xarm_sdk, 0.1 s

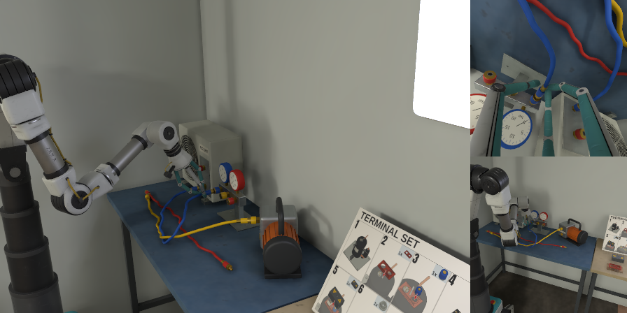R 603 -152 114, 47 5 -88, 1 100 7, 13, tips 0 -28 199, 5 1 201, -5 2 200. Base. Camera -146 -1714 815, 47 82 -31, 86 -51 -4
arm.set_servo_cartesian([602.7, -151.8, 114.1, 175.7, 28.0, 177.5])
arm.set_gripper_position(63)
arm.move_thumb(0.0, -27.9, 199.5)
arm.move_index(5.2, 1.5, 200.5)
arm.move_middle(-5.1, 1.9, 200.2)
base.move(0.0, 0.0, 0.0)

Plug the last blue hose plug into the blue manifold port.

arm.set_servo_cartesian([602.4, -153.3, 113.8, 175.7, 28.0, 177.5])
arm.set_gripper_position(0)
arm.move_thumb(0.0, -22.9, 199.5)
arm.move_index(2.6, 1.0, 199.8)
arm.move_middle(-2.9, 1.4, 199.3)
base.move(0.0, 0.1, 0.0)
